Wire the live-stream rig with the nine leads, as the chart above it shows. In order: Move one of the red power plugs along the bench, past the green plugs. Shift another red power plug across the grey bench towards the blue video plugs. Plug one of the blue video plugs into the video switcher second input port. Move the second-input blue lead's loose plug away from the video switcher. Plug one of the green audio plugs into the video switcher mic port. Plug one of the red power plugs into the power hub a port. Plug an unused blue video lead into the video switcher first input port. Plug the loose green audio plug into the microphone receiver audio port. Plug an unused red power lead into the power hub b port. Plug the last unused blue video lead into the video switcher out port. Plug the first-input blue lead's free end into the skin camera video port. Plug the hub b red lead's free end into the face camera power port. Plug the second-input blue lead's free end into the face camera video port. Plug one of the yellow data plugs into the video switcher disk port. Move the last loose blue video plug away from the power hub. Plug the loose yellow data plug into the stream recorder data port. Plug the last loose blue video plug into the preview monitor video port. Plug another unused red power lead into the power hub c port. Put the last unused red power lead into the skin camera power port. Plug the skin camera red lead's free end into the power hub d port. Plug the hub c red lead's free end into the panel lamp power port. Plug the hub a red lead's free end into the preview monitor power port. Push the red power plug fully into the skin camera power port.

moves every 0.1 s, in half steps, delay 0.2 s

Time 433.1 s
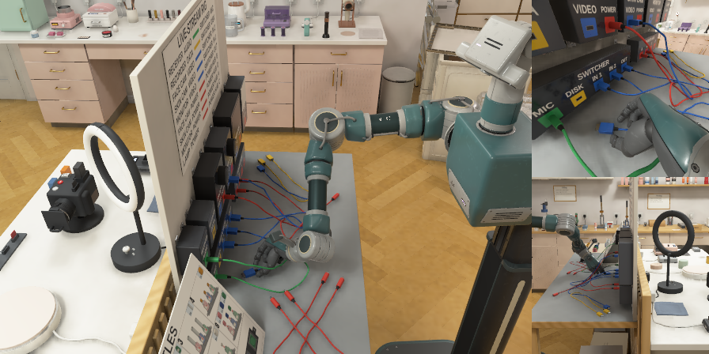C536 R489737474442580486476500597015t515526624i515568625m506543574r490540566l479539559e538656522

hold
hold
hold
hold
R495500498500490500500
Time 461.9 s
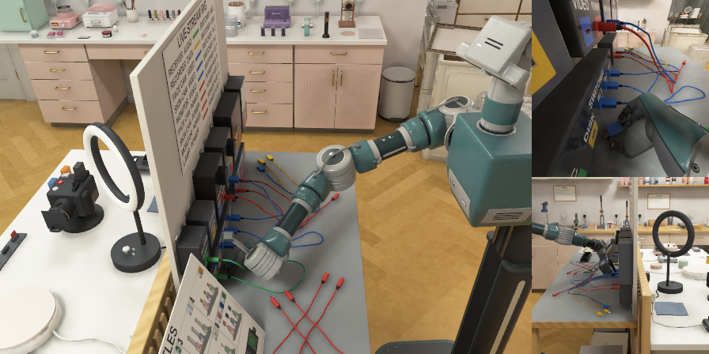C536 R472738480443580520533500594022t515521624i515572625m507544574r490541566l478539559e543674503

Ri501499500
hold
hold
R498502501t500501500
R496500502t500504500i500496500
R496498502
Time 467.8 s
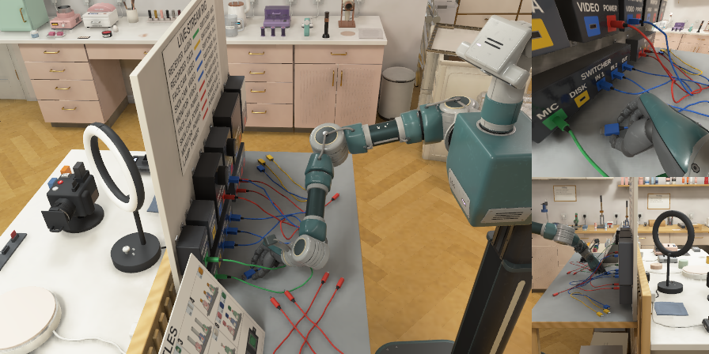C536 R486738472441580489482500598015t515526624i515567625m507544569r490541562l478540557e541670524

Rm500500502r500500502
Rt499499500
Rm500500502r500499501
Rr500499501l501500500
Rm500499501
R504500498500498500500
R504498500500490500500t498499501
R504498500500486500500
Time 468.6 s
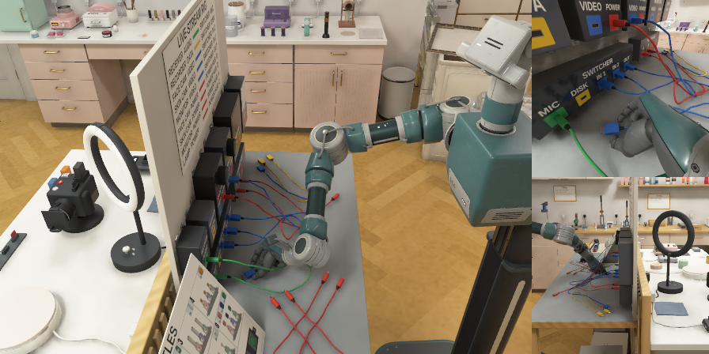C536 R486738472441580487478500598016t516525624i515568625m506544573r490540565l479539559e541669525

R504498500500490500500t499502500i500498500
Rt499500500i500501500m500500501r500500501
Ri500501500
hold
hold
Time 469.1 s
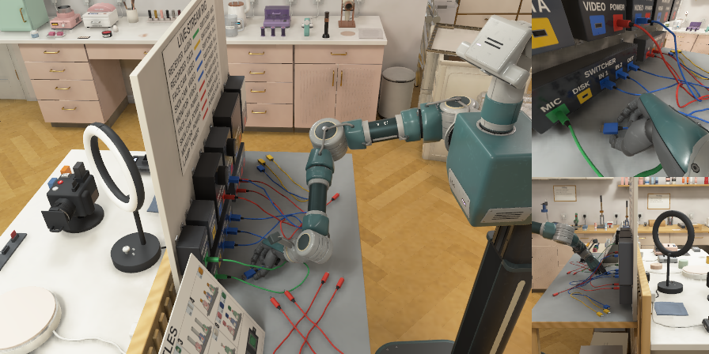C536 R487738472443580482471500596015t515526625i515567625m506543574r490540566l479539559e541668528

hold
Rt500503500i500499500
Rt500506500i500496500
hold
Rt500505500i500496500
Rt500505500i500496500
Rt500505499i500496500
Rt500503499i500498500
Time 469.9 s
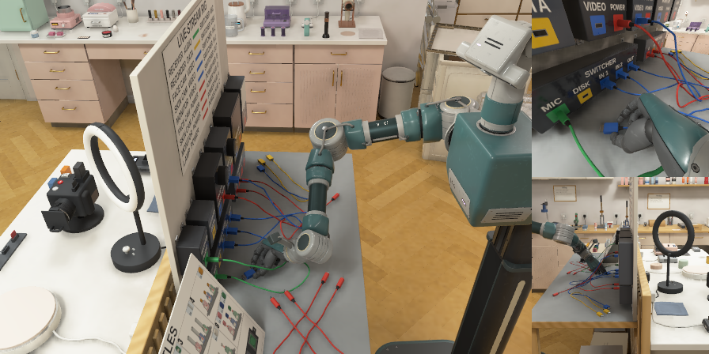C536 R487738472443580482471500596009t516531625i516565625m506543574r490540566l479539559e541668528

Rt500507498i501494498m500500498r500500498l500500499
Rm500500497r500500497l500500497
Rt499504499i500496499m500500497
Rt500504499i500497499m500500497r500500497
Rm500500497r500500497l500501498
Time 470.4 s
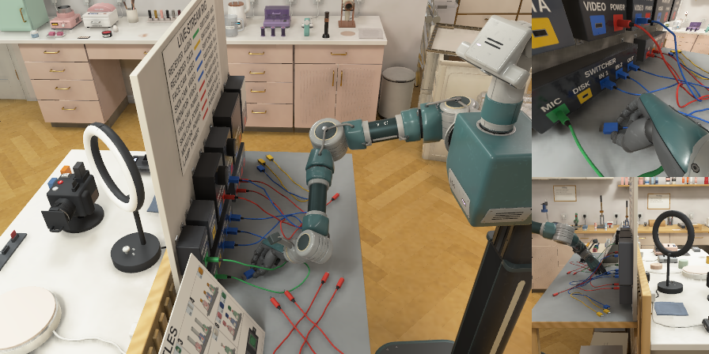C536 R487738472443580482471500596006t516532625i516564625m506544573r490540565l479539558e541668528

Rm500500497
hold
hold
Rt500502500i500498500
Rt500499500i500499500m500500501
Ri500501500
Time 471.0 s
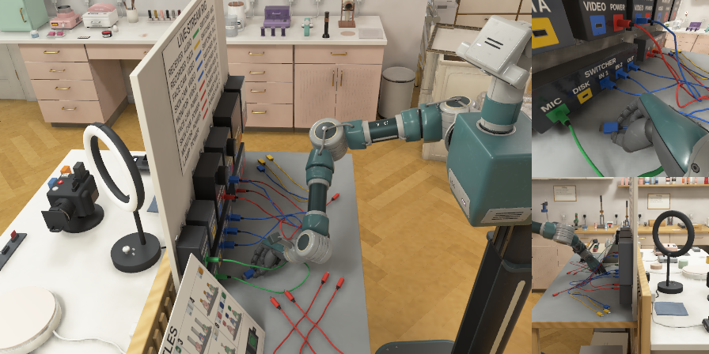C536 R487738472443580482471500596006t515533625i515564625m507544568r490540561l478540555e541668528

Rt500498500i500502500
Rt500498500
hold
hold
Rt500499500i500498500
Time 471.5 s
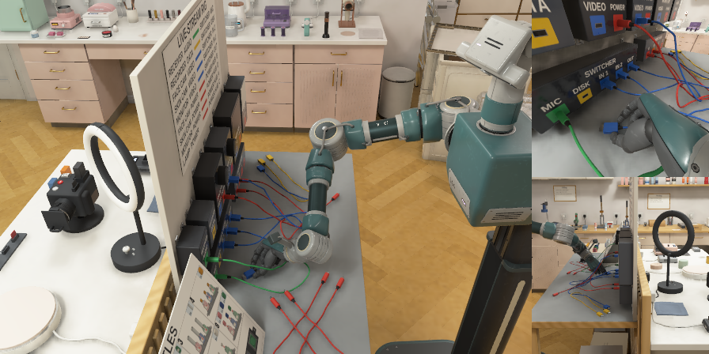C536 R487738472443580482471500596009t516531625i515567625m507544569r490540561l478540555e541668528

R501500497500504500500t500499500
R500498496500514500500
R501498493500516500500
Rt500499500r500500501l500500501
hold
hold
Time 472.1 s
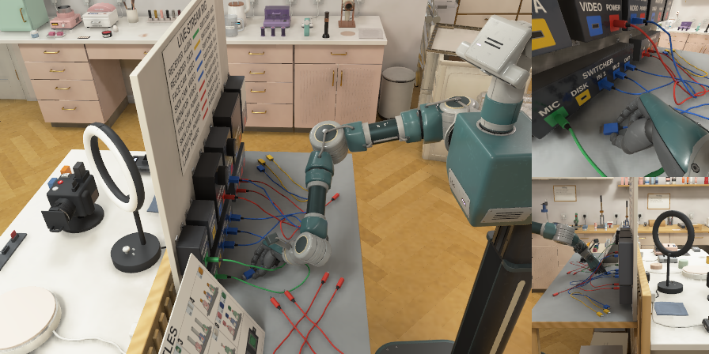C536 R487738472442580487478501598010t516529625i515565626m507544569r490540561l478540555e541669525

Rt500499500m500500501
Rt500499500i500501500m500500502r500500502l500500501
Rt500504500i500497500m500500505r500500504l501499504
Rt499506500i500495500
hold
Rt500506500i501494500
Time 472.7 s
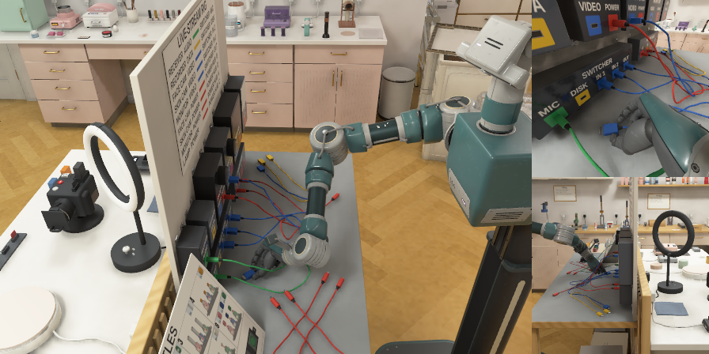C536 R487738472441580487479501598011t515528625i515565626m507543571r490540564l478540557e541669525

R502500499t500501500i501494500
Rt500504499i500496499
Rt501508497i501493497m500500498r500500498l500500498
Rt501513496i501491496m500500497r500500497
Rt501513496i502489496l501500497
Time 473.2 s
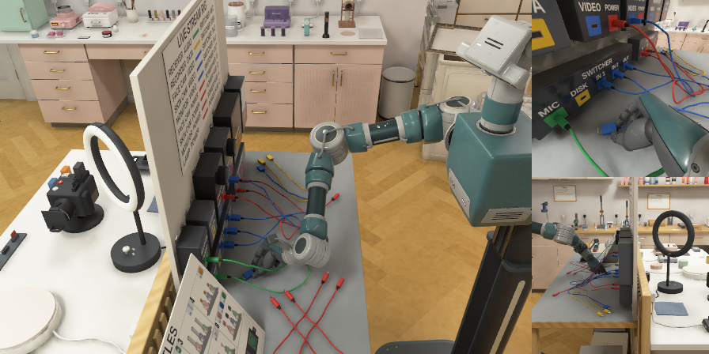C536 R487738472441580487479501598004t515532625i516560626m507544574r490540566l479539560e541669525

Rm500500497r500500497
Rm500500497r500500497l501500497
Rm500500497
Rm500500497r500500497l500500498
Rm500500497l500500498
Rm500500497r499500497l500500498
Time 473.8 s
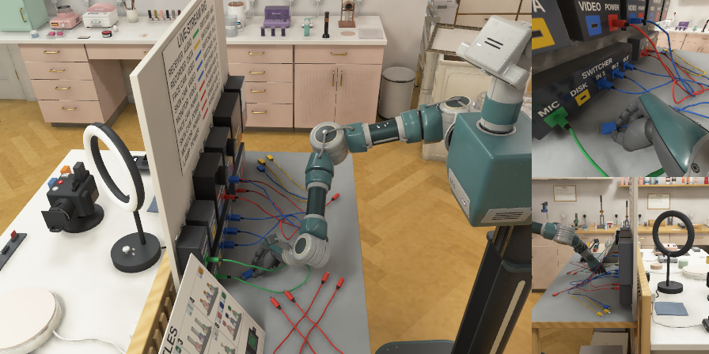C536 R487738472441580487479501598002t515535624i516559625m507544569r491540561l479539555e541669525

hold
Rm500500497r500501498l500501498
Rt501513496i502488496
R502496499t501516495i502484495m500501498
R502494499t501517494r499502499l500501499
R501488497i503484494
R501480497i503484494m500500499
R501470497t501509497i501492497r500501500
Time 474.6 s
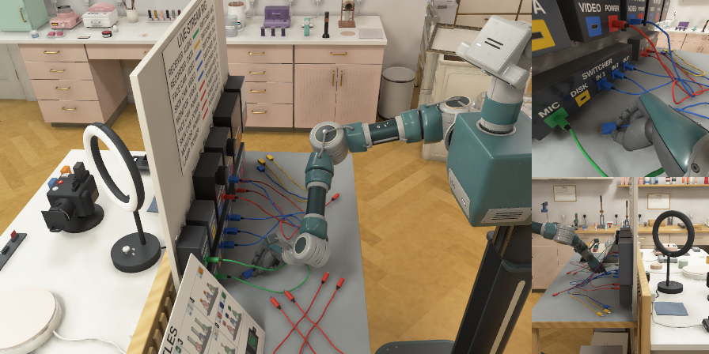C536 R487738472441580487479501598001t516536624i516559626m507545563r490541557l479541551e541669525

R502466499t501510497i501491497
R502476499t500498502i500501502m499499512r500498510l501498509
Rt500499502i500500502m499499512
R503498497t500501501i500498501
Ri500497499l500500502
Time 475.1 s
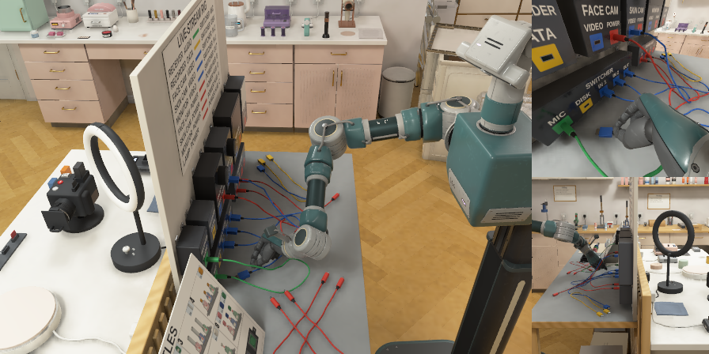C536 R486731472441580487479501598000t515542623i517553624m507545563r490543556l478541551e540665526

Rt501510497i502489496m500500498r500500499l500500499
Rt501513496i502487495m500500497r500500497l500500497
Rt501505499i501495499m500500497l501500497
Rt501503499
Rt501496500i500503500m500499500r500500501l501500500
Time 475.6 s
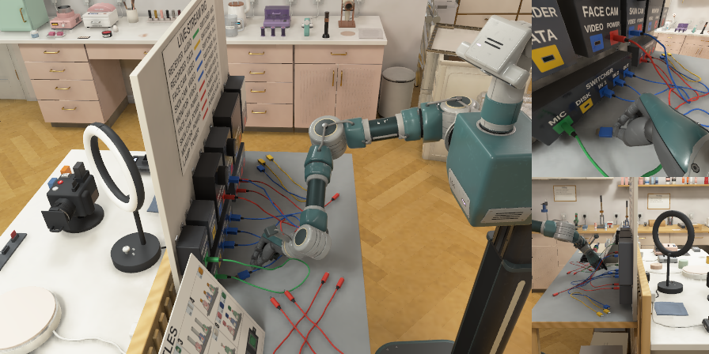C536 R487731472441580487479501598000t515542624i517552625m506544572r490540565l479539558e540665526

Rt500487500i499512500m500500502r500500502l500500502
Rt500484499i498519500m500500503
Rt500487500i499515499r500500502l500500502
Ri499509499
hold
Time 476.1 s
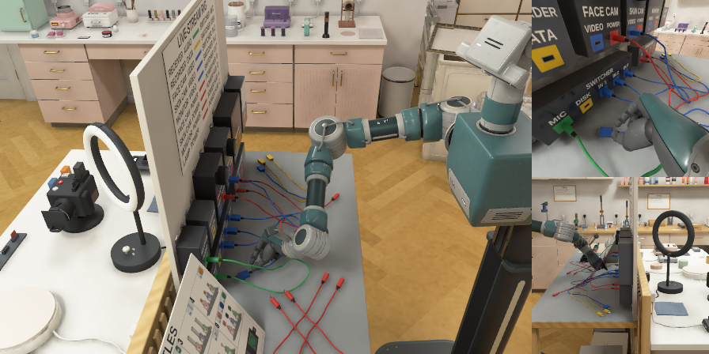C536 R487731472441580487479501598001t515534625i516557627m506543572r490540564l479539558e540665526

hold
hold
hold
R499500498500502500500
R491502495500508500500
R484508494500514500500
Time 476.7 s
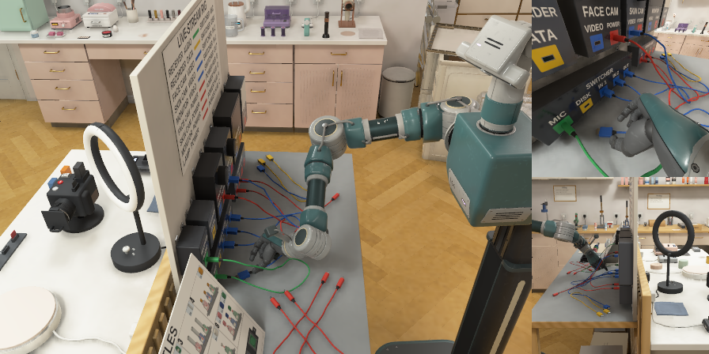C536 R487731472441580487479501598017t515524625i515570625m506544574r490540566l479539559e540665526

R482514492500518500500
R486516493500516500500
R494518496
R501520497
R502518499
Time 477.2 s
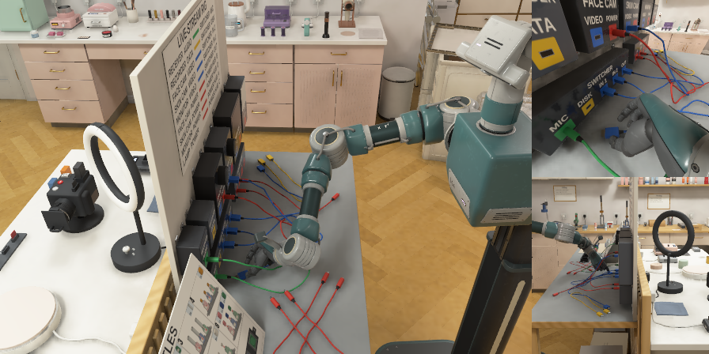C536 R482734471440580494491501600017t515524625i515570625m506544574r490540566l479539559e540668520

R502514499
R502510499
hold
hold
R502502499
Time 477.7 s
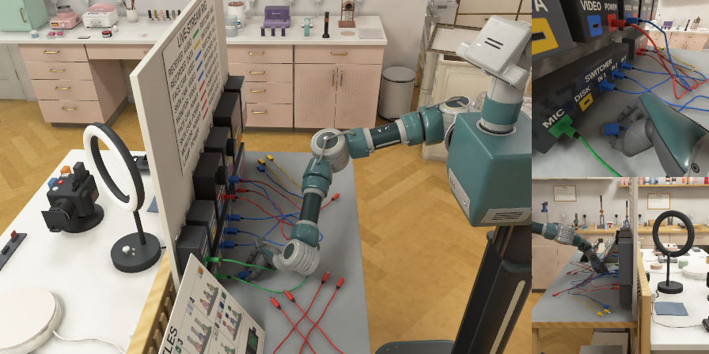C536 R482738471440580494491501600017t515524625i515570625m506544574r490540566l479539559e541671518

Rt499500500
hold
R502502499502496499500t499506500i500496500
R502500499503490501500
R502500499503486501500i500495500
R501500502t499506499i500495500
Rt498505499i500495500
Rt498505500i500495500
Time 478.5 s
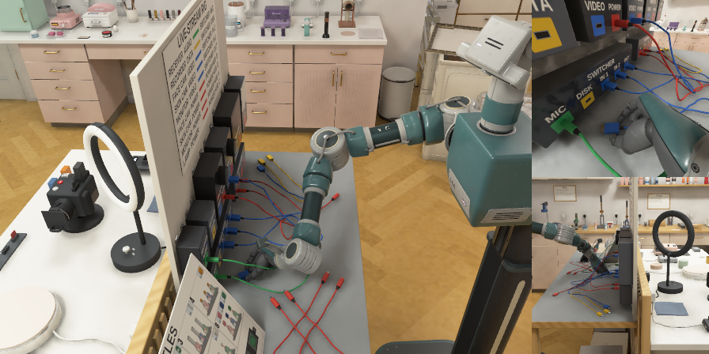C536 R482738470441580491485500599011t517529625i515566625m506544574r490540566l479539559e541670520

Rt499504499i500496499
Rt500508497i501492497m500500497r500500498l500500498
Rt500510496i502490496r500500497
Rm500500497l501500497
Rt500509498i501494499m500500497r500500497
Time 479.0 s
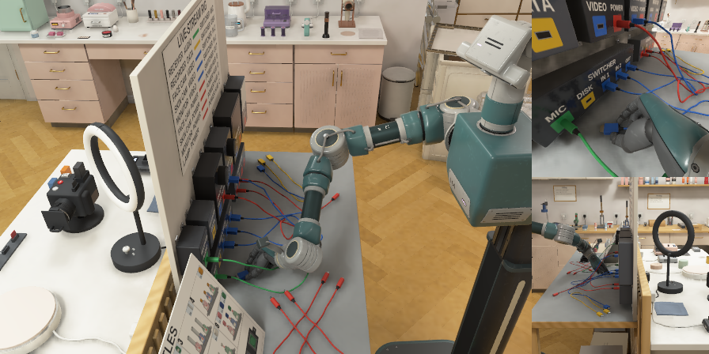C536 R482738471441580491484500599008t516530625i515563626m506544574r490540566l479539559e541670520

Rt499506499i500497500m500500497r500500497l501501498
Rm500500497l500500498
Ri500495499m500500497r500501498l500501498
Rt500509498i501491498m500500497r500501498
R502498499t500510497i501490497m500500497r500501498l500501498
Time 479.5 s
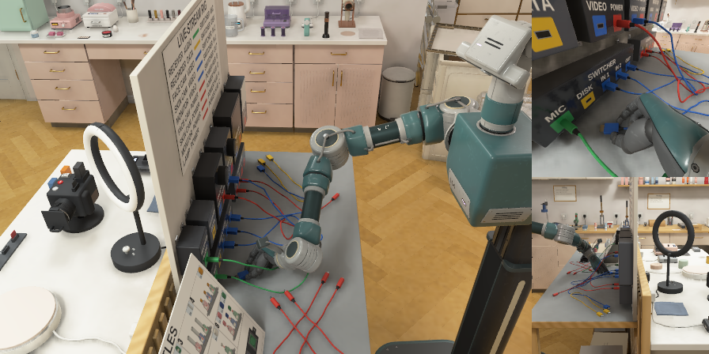C536 R482738471441580491484500599008t516531624i516563626m506544569r490540561l479540556e541670520

R501492497t500512497i502489497m500500497r500501497
R501486497t500510497i501490497l500501498
R508470499500504500500m500501498l500501498
R515456500500510500500r500501498
R518438506498516501500
